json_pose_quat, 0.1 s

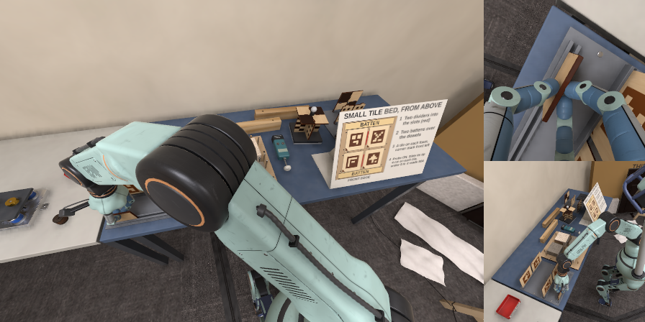R 341 547 69, 1 27 -96, 100 -1 0, 7, tips 0 -15 147, 6 5 148, -11 7 146. Base. Head -12 53. Camera 49 195 627, 60 -12 -79, -20 -98 0
{"arm": {"position": [0.341, 0.547, 0.069], "rotation": [0.095, -0.703, -0.698, -0.098], "gripper": 0.007, "thumb": [0.000, -0.015, 0.147], "index": [0.006, 0.005, 0.148], "middle": [-0.011, 0.007, 0.146]}, "base": [0.000, 0.000, 0.000], "head": [-0.201, 0.918]}

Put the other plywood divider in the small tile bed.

{"arm": {"position": [0.341, 0.547, 0.068], "gripper": 0.000, "thumb": [0.000, -0.003, 0.141], "index": [-0.006, -0.003, 0.138], "middle": [0.002, -0.001, 0.138]}, "head": [-0.204, 0.917]}
